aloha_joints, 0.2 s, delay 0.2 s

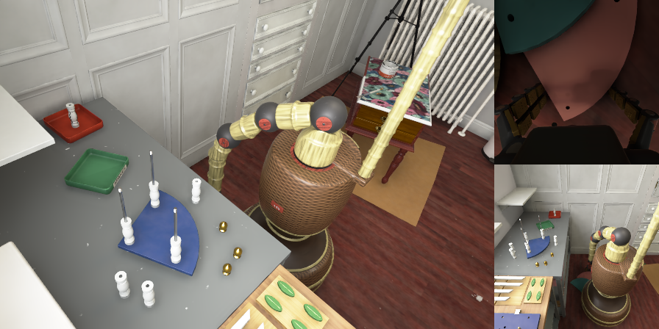R joints 72 116 11 53 -32 0 -85, 156 -384 6, 0 0 -100, 71 -70 0, 128. Torso joints 30. Base. Camera 994 368 1628, -59 -41 -70, -67 73 14
[1.251, 2.021, 0.191, 0.919, -0.564, 0.004, -1.480, 0.97, 0.030, 0.000, 0.000, 0.000]

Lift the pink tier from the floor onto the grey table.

[1.251, 2.019, 0.196, 0.916, -0.564, 0.004, -1.479, 0.88, 0.030, 0.000, 0.000, 0.000]
